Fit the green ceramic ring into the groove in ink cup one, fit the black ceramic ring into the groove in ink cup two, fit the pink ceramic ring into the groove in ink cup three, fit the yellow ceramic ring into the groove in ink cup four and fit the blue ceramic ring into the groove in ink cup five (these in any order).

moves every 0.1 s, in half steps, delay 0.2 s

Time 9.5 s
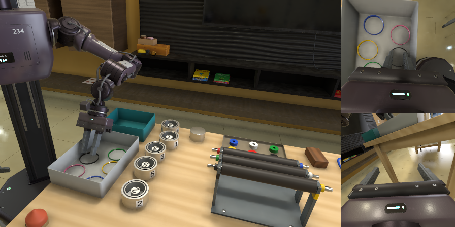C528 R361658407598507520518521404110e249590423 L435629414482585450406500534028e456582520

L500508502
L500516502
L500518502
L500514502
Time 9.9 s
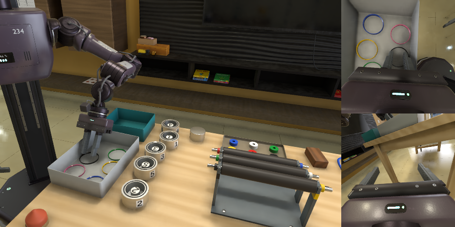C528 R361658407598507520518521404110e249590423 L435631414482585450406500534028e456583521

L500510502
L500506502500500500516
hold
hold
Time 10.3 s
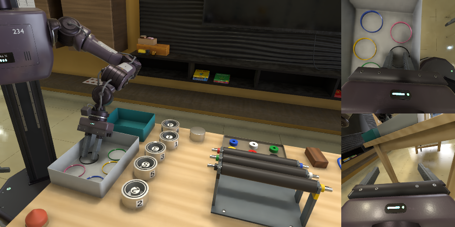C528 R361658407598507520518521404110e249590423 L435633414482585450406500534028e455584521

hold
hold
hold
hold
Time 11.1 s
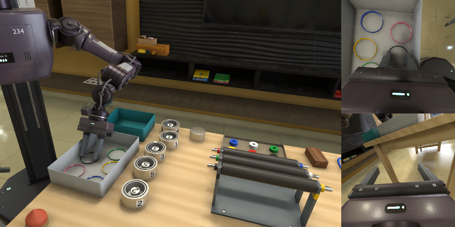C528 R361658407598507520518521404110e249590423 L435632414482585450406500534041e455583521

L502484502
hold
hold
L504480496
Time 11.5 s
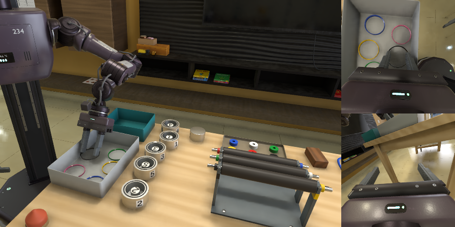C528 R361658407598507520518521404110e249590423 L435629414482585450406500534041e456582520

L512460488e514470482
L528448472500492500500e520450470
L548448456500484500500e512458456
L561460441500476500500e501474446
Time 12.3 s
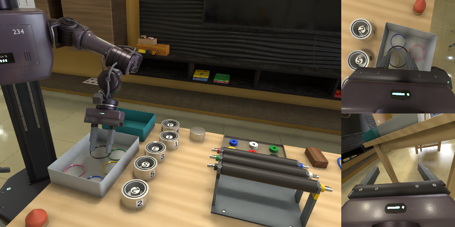C528 R361658407598507520518521404110e249590423 L454615396494585448401499511041e458571504

L573502435498464498500
L571508437500464498500
L567514439500468500500
L556520451498480500500
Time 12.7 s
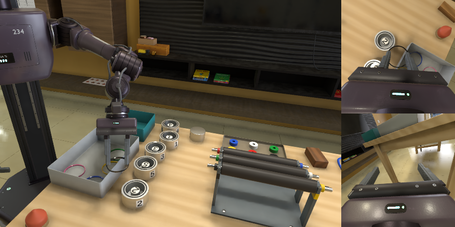C528 R361658407598507520518521404110e249590423 L470616381509585448401500483041e453567490

L542526464
L526528480
L514524492500500498500
L506516500
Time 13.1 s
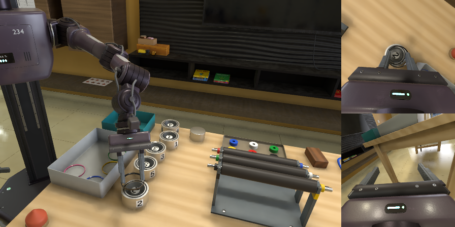C528 R361658407598507520518521404110e249590423 L480621372513585449403499475041e446563478

L500506502
hold
L498500504
hold
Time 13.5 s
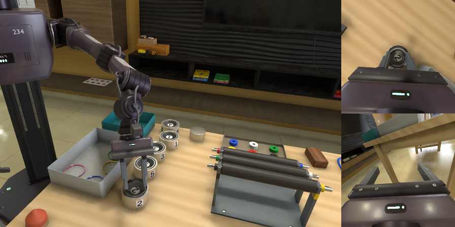C528 R361658407598507520518521404110e249590423 L480623371513585449403500475041e445563477

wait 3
L498498504
hold
hold
L498498506
L498500508
L498504508
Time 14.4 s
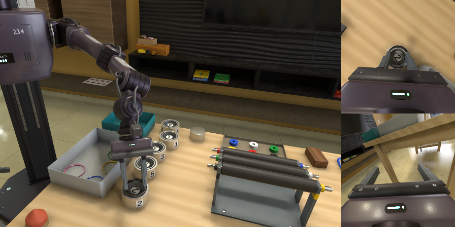C528 R361658407598507520518521404110e249590423 L480624371513585449403500475041e446563478

L498504504
L498504502
L498504502
hold
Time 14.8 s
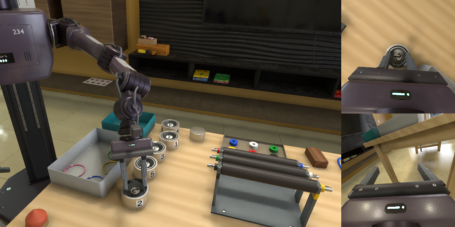C528 R361658407598507520518521404110e249590423 L480625372513585449403500475041e446564478

hold
L500500504
hold
L500500504500500500490
L498498504500500500490
L498498504500500500490
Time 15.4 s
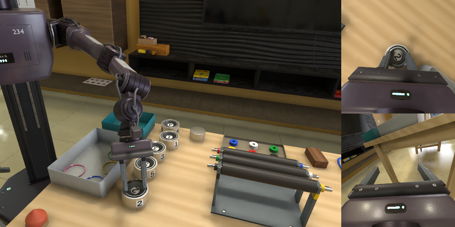C528 R361658407598507520518521404110e249590423 L480625372513585449403500475041e446564478

hold
L500498504500500500496
hold
L498494504
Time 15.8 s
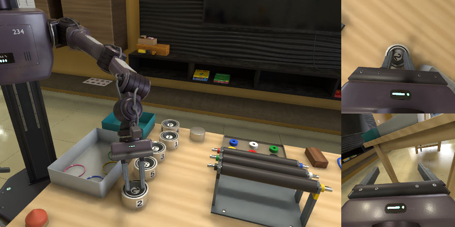C528 R361658407598507520518521404110e249590423 L480625372513585449403500475027e446564478

L494478506
L486460510
L460452518500498500500
L438456531500496500500
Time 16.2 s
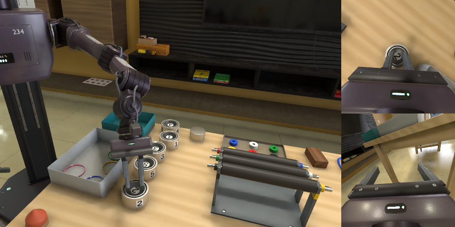C528 R361658407598507520518521404110e249590423 L479621372513585449403500475027e447563480

L420472539500494500500
L408490543502494502500
L406508541502494502500
L412524535502494500500
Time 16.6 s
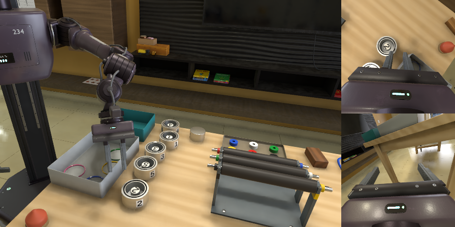C528 R361658407598507520518521404110e249590423 L462615380515585450404500471027e452568488

L438544523502494500500e488538506
L468556508
L488550500
L498534498500500502500
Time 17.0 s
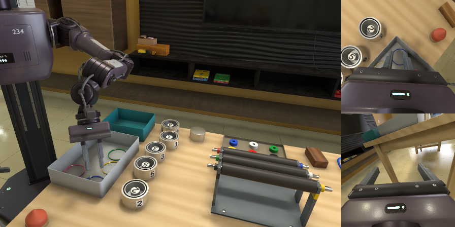C528 R361658407598507520518521404110e249590423 L449623385518586451406501467027e450576491

L500516500
L498508502
L500502502
hold
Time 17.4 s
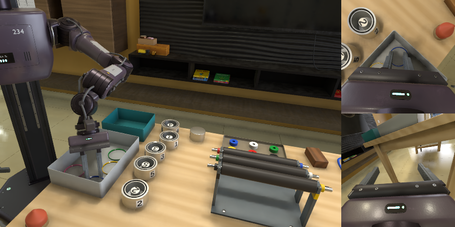C528 R361658407598507520518521404110e249590423 L448628384517586451406500467027e450577492

hold
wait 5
L502508502
L502516500
L500518502
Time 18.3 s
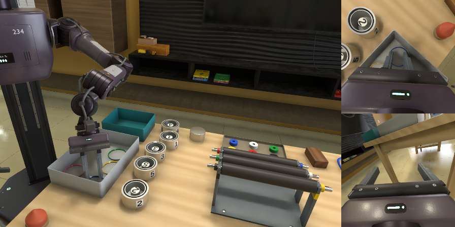C528 R361658407598507520518521404110e249590423 L448629384517586451406500467027e450578492

L500512502
L500508502
L500504502500500500516
hold
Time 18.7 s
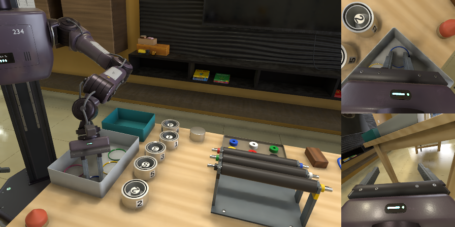C528 R361658407598507520518521404110e249590423 L448633384517586451406500467027e449579492

hold
hold
hold
hold
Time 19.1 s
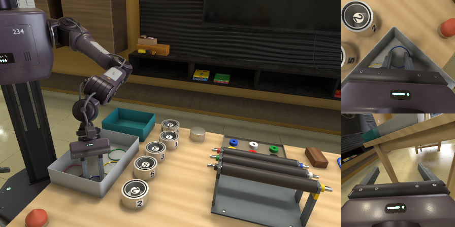C528 R361658407598507520518521404110e249590423 L448633384517586452406500467041e449579492

hold
L500490504
L500482504
L502476506
L502476506
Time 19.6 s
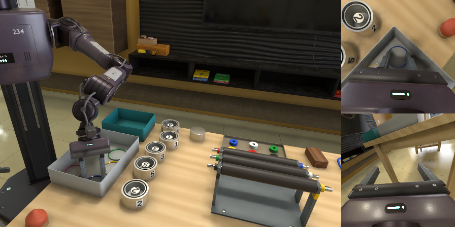C528 R361658407598507520518521404110e249590423 L448632384517586452406500467041e450578492

L500484504
hold
L500498502
hold
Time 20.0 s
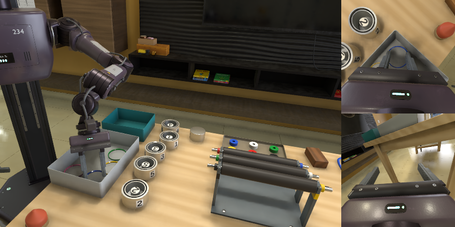C528 R361658407598507520518521404110e249590423 L449628384517586452406500467041e450577492

hold
L500478506
L504456508
L518434514500496500500
L534422520500494500500
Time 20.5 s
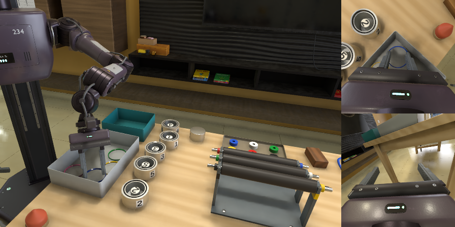C528 R361658407598507520518521404110e249590423 L449624385517586451406500467041e451576492

L558432529500490500500e520462512
L578452535500488500500e528450524
L590476537500488500500e528454532
L594494537500488500500e520476534
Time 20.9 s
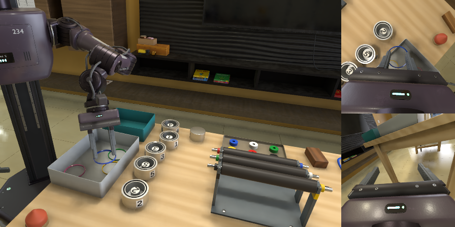C528 R361658407598507520518521404110e249590423 L461610391520586453408500461041e456567495

L588516535500488500500
L578534531500488500500
L556546523
L532550514
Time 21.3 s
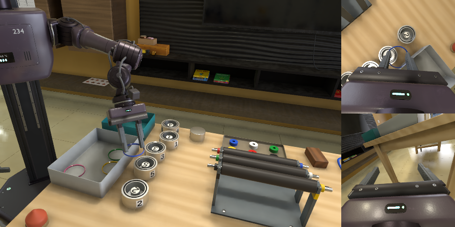C528 R361658407598507520518521404110e249590423 L481613398524586455412500452041e459564502

L514542508498498500500
L504530504
L500516502500500498500
L498506502
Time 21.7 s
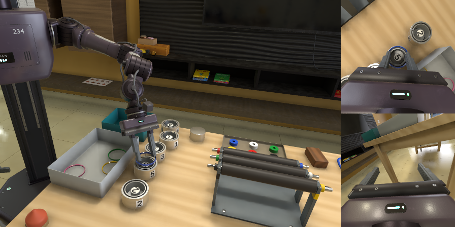C528 R361658407598507520518521404110e249590423 L486622400525586455413499451041e459568505

L498500502500500500500
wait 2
L498500502
L496502502
L498504502
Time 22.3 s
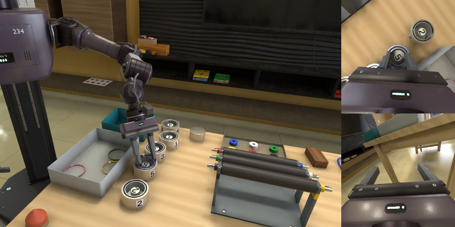C528 R361658407598507520518521404110e249590423 L486623400525586455413500451041e459568505

L500506502
L498506502
L498504502
hold
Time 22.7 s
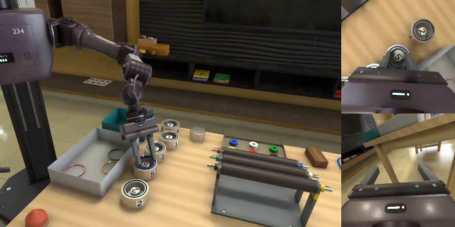C528 R361658407598507520518521404110e249590423 L486625400525586455413500451041e459569505

L500500502
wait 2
L500500502500500500490
L500498502500500500490
L500498502500500500490
hold
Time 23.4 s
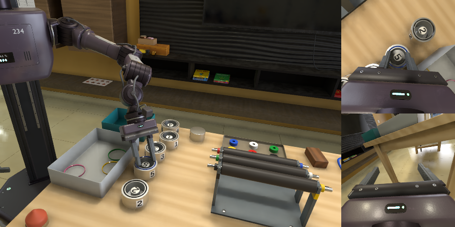C528 R361658407598507520518521404110e249590423 L485625400525586455413500451041e459569505

L498498502500500500496
hold
L498486500
L496470502
L478456504500498500500
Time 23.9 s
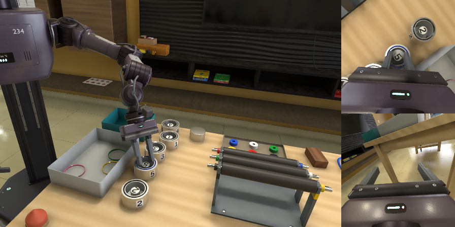C528 R361658407598507520518521404110e249590423 L485625400525586455413500451031e459568505

L452448506500494500500
L428458509502490502500
L410480509502488502500e496492478
L404504509502488502500e498482478
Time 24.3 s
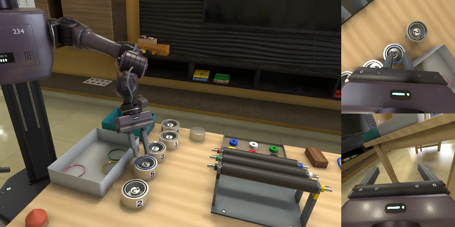C528 R361658407598507520518521404110e249590423 L478616400526586456414500448027e459566504

L412522509504488502500e498474474
L438538507504490502500e496484476
L474552504502492502500e494506488
L496552504
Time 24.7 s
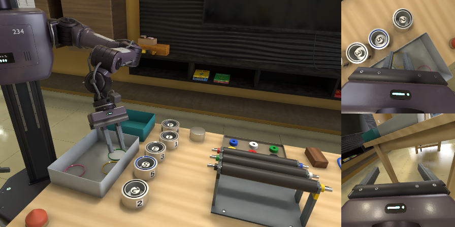C528 R361658407598507520518521404110e249590423 L459618402529587460419500441027e459562500

L504538502
L504522502
L502510502
L500504502
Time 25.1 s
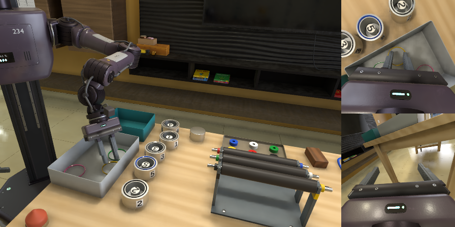C528 R361658407598507520518521404110e249590423 L458628402530588462421500439027e458565500

hold
hold
hold
L500506502
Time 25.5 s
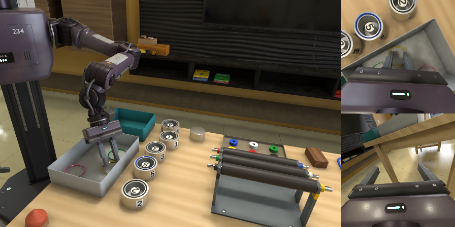C528 R361658407598507520518521404110e249590423 L458629402530588462421500439027e458566500

L500514504
L500516504
L500514502
L500510502
L498504502500500500516
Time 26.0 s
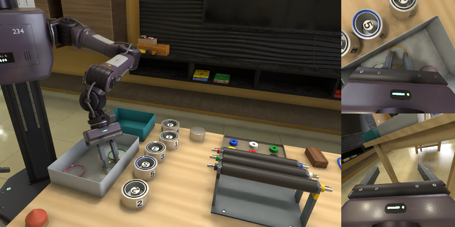C528 R361658407598507520518521404110e249590423 L458632402530588462421500439027e458567501

hold
hold
hold
hold
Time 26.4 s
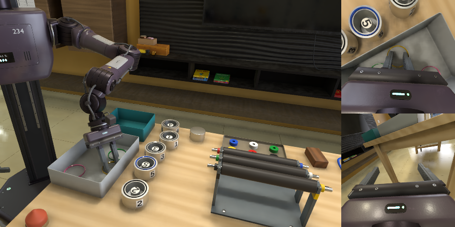C528 R361658407598507520518521404110e249590423 L458633402530588462421500439028e458567501

hold
hold
L500490502
L498480502
L496476502
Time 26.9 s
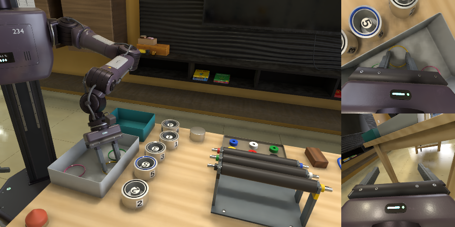C528 R361658407598507520518521404110e249590423 L458633402529588462421500439041e458567501

L496476502
L498484502
hold
hold
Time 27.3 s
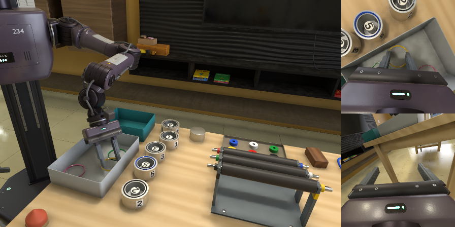C528 R361658407598507520518521404110e249590423 L457628402530588462421500439041e458565500

L498478504
L498452508
L506428518e512452504
L516418532500498500500e518424516
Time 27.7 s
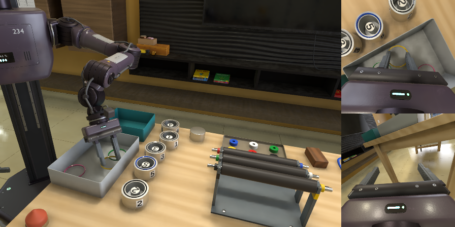C528 R361658407598507520518521404110e249590423 L457625403529588462421500439041e459564500

L537430554500492500500e522426542
L555452573500488500500e523438564
L565470585500488500500e517446578
L567482587500488500500e511456580
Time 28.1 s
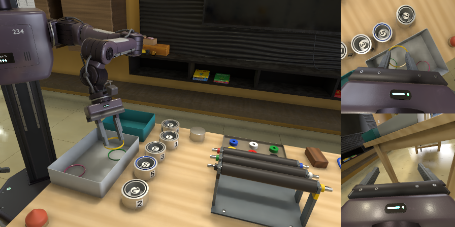C528 R361658407598507520518521404110e249590423 L463609411531587463423500436041e463548510

L567490585500486500500e505478580
L567494585500486500500
L567500585502488500500
L569502585502488500500
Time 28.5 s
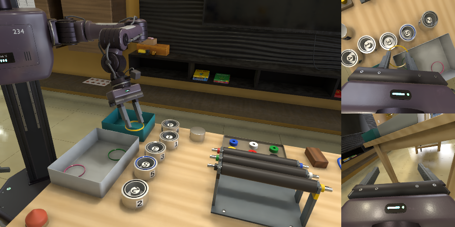C528 R361658407598507520518521404110e249590423 L478606430535587466430500428041e465543529

L567508585500486500500
L567514583500486500500
L563526579500490500500
L557538573500492500500
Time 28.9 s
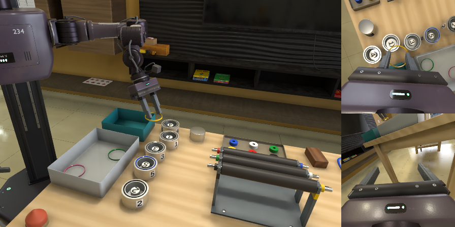C528 R361658407598507520518521404110e249590423 L493608449538587470438500422041e462545545

L545546558
L530550538500498498500
L514544520
L504532510
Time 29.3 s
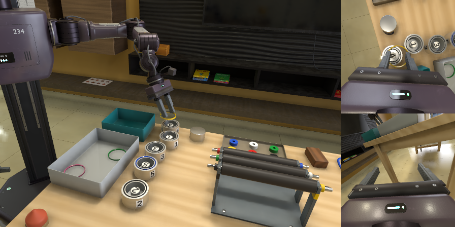C528 R361658407598507520518521404110e249590423 L505617463539588472442500419041e459548555

L500516504
L498506502
hold
hold
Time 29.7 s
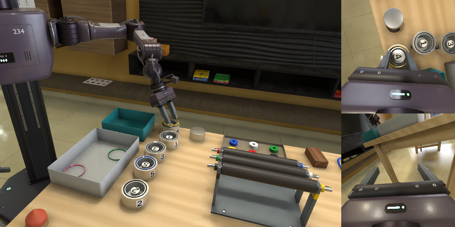C528 R361658407598507520518521404110e249590423 L506623465540587472442500419041e459548555

L498498500
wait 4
L496498500
hold
hold
L498498500
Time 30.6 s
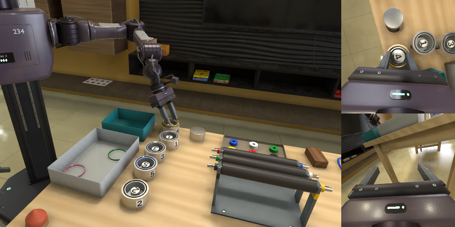C528 R361658407598507520518521404110e249590423 L506623465540587472442500418041e459548555

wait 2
L498502502
L498504502
L498504502
L498504502
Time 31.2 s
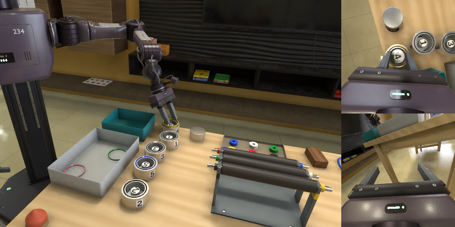C528 R361658407598507520518521404110e249590423 L506624465540587472442500418041e459548555

L498506500
hold
hold
hold
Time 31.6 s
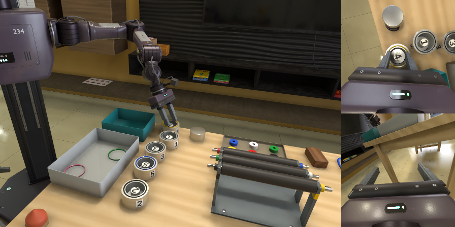C528 R361658407598507520518521404110e249590423 L506625465540587472442500418041e459548555

L500500502500500500490
L500500502500500500490
L498498502500500500490
L498498502500500500490
L500498500500500500496
hold
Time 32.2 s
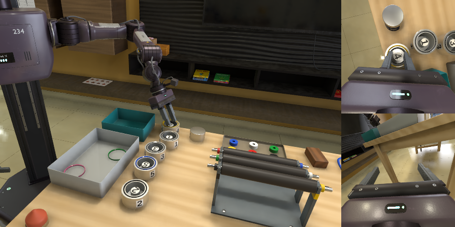C528 R361658407598507520518521404110e249590423 L506625465540587472442500419031e459548555

L494488496
L486472490
L468462474
L444462453
